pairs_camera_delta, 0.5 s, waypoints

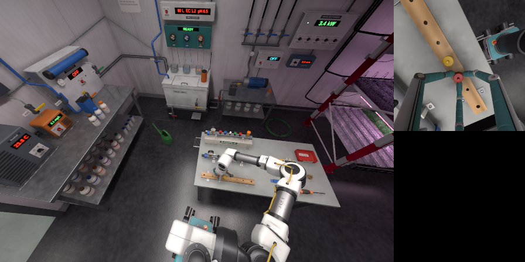R 179 376 1081, 0 61 80, -93 30 -22, 24, tips 0 -21 199, 14 8 200, -15 9 200. Base. Camera 1115, 0 -60 -80

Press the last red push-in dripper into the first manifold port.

position x=+0 y=+0 z=+1 grip=-19 thumb thumb_x=+0 thumb_y=+14 thumb_z=-4 index index_x=-20 index_y=-11 index_z=-8 middle middle_x=+19 middle_y=-11 middle_z=-8 | base forward=+0 left=+0 turn_left=+0.0
